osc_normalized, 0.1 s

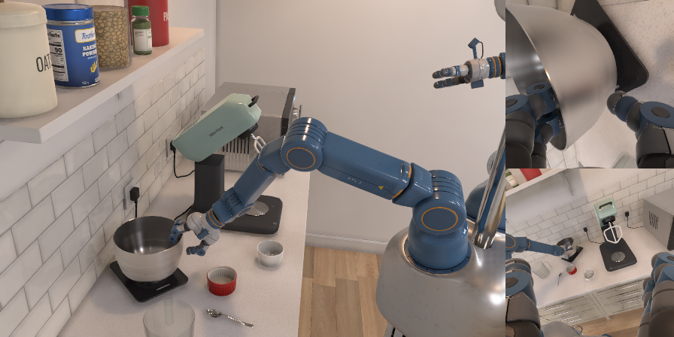R 275 -154 1533, 70 66 -27, 55 -75 -37, 115, tips 0 -72 116, 15 70 117, -15 70 117. L 552 551 1055, 46 53 -71, -47 -54 -70, 38, tips 0 29 115, 15 -32 116, -15 -32 116. Camera -432 1076 1835, 71 -55 -43, -59 -80 5

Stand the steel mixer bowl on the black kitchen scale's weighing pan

[0.000, 0.000, 0.000, 0.000, 0.000, 0.000, -1.00, 0.000, 0.000, 0.000, 0.000, 0.000, 0.000, 0.000, 0.000, 0.000, 0.000, 0.000, 0.000, 0.000, 0.000, 0.000, 0.30, 0.000, 0.000, 0.000, 0.000, 0.000, 0.000, 0.000, 0.000, 0.000]
